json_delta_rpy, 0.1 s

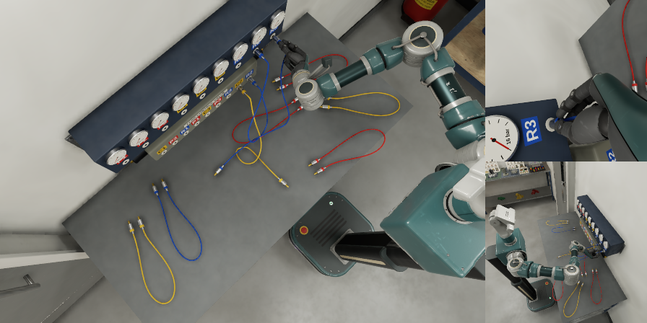R 687 -131 330, 100 -1 0, -1 -76 -65, 1, tips 16 37 125, 21 54 125, 4 52 124, -9 40 66, -21 39 59. Base. Camera 323 391 1322, 16 -15 -97, -68 -73 0

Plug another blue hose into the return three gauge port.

{"arm": {"position": {"x": 2.0, "y": -0.3, "z": 0.6}, "grip": 0.00, "thumb": {"thumb_x": -0.1, "thumb_y": 1.3, "thumb_z": -0.9}, "middle": {"middle_x": 0.3, "middle_y": 2.1, "middle_z": 1.0}}}
